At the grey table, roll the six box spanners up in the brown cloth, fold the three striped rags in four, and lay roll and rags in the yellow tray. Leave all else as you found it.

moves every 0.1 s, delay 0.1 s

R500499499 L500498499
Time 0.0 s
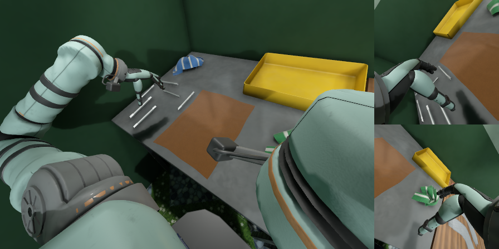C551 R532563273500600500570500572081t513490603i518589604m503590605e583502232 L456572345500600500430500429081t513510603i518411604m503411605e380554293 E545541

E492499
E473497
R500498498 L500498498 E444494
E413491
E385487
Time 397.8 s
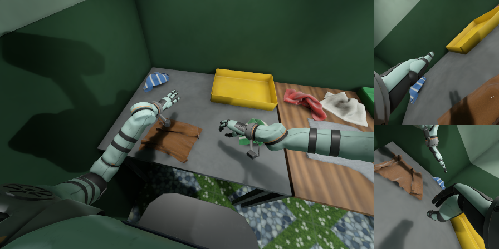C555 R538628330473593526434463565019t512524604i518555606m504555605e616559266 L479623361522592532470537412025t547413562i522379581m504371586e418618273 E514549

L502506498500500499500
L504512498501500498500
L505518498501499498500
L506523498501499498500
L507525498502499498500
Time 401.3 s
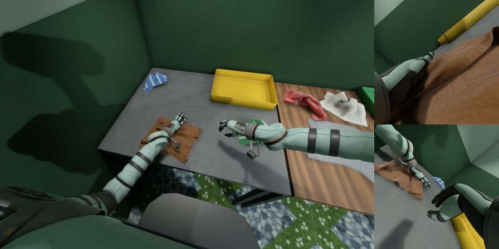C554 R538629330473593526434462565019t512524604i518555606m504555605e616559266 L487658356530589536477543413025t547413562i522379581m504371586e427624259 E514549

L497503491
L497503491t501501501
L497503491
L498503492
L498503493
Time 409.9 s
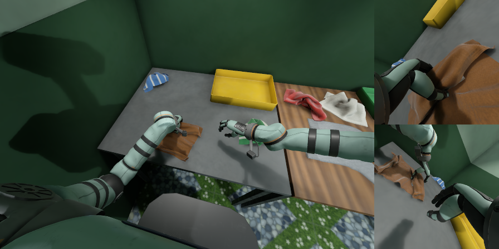C555 R538629330473593526434462565019t512524604i518555606m504555605e616559266 L486648350500600502475502403037t513488605i518439605m504437605e432621273 E514549

L500499501t500496500i500504500
L500499501i500503500
Lt500496500
Lt500497500
Li500502500
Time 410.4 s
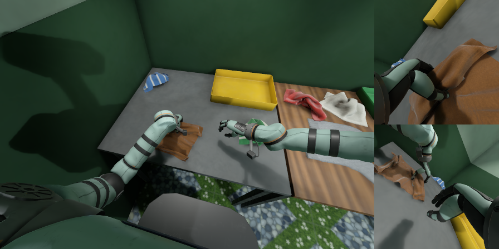C554 R538629330473593526434462565019t512524604i518555606m504555605e616559266 L486648351500600502475502403038t513489605i518439606m504438606e432621273 E514549

hold
hold
L500498500
L500498501
L501498503t500497500
L501498505
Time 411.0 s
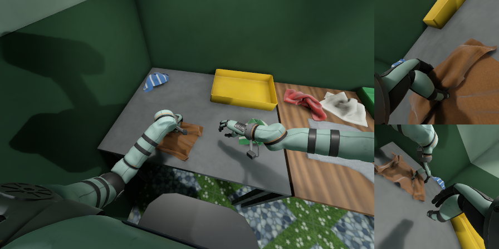C555 R538629330473593526434462565019t512524604i518555606m504555605e616559266 L486648352500600502475502403038t513490605i518439606m504438605e432621274 E514549

L502498507
L503498509
L503498510
L503498510
L503498509
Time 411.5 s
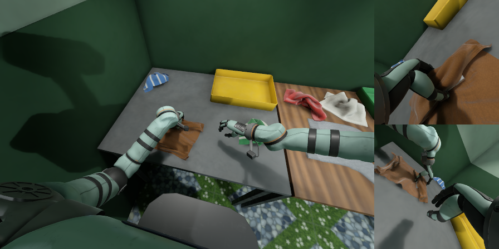C555 R538629330473593526434462565019t512524604i518555606m504555605e616559266 L488648356500600502475502403038t513490605i518440606m504439605e434620277 E514549

L503498509
L503498509
L503498508
L502499505
L501500502
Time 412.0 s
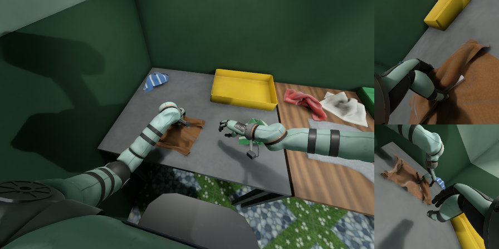C555 R538629330473593526434462565019t512524604i518555606m504555605e616559266 L489648361500600502475502403038t513490605i518439606m504439605e436618282 E514549

L500499501
hold
hold
hold
Lt500498500i500499500m500499500
Lt500505500i500490501m500490501
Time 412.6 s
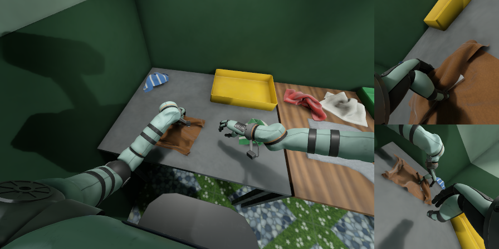C555 R538629330473593526434462565019t512524604i518555606m504555605e616559266 L490648362500600502475502403038t513490605i518440606m504439605e437617283 E514549

Lt500512500i500481500m500481500
Lt500514499i500480499m500480499
Lt500510499m500487499
Li500494499
hold
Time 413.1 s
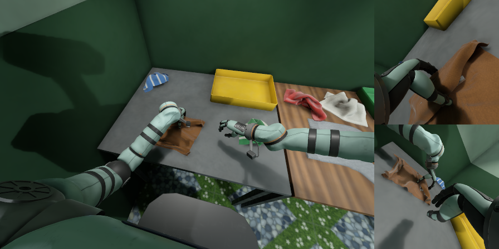C555 R538629329473593526434462565019t512524604i518555606m504555605e616559266 L490648362500600502475502403073t512503604i518418605m504418605e437617282 E514549

hold
hold
hold
L500498499
hold
L499497499
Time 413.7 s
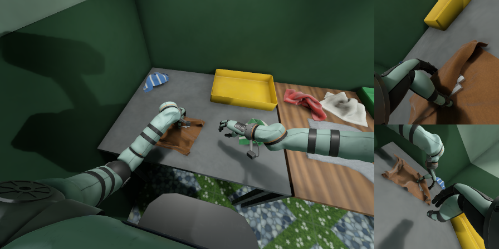C555 R538629330473593526434462565019t512524604i518555606m504555605e616559266 L490648362500600502475502403075t512505604i518417605m504417605e437617282 E514549

L499495499
L500493499e498498504
L500490499
L499488499
L499487499
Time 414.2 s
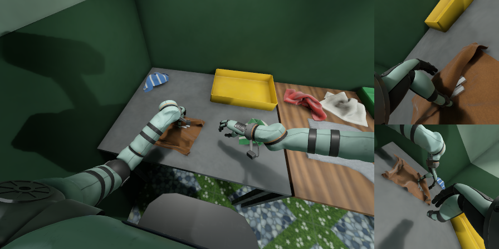C555 R538629330473593526434463565019t512524604i518555606m504555605e616559266 L490645362500600502475502403075t512505604i518417605m504417605e436617283 E514549

L499486499
L499486498
L500486498
L500487499
L499488499
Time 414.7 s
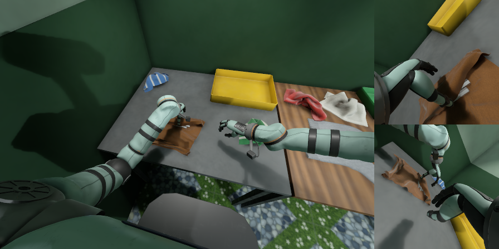C555 R538629329473593526434462565019t512524604i518555606m504555605e616559266 L489639362500600502475502403075t512505604i518417605m504417605e437616284 E514549

L499490499
L500493499
hold
hold
hold
